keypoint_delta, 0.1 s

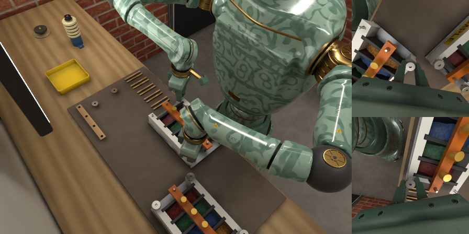R 23 713 593, 0 100 0, -39 0 -92, 24. L 56 711 350, 0 100 0, -38 0 -93, 23. Base. Camera 1597, 1 82 57, 100 -1 0

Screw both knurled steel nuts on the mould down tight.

R499500501514501484489501517 L500500501487501516512501484 B500500500
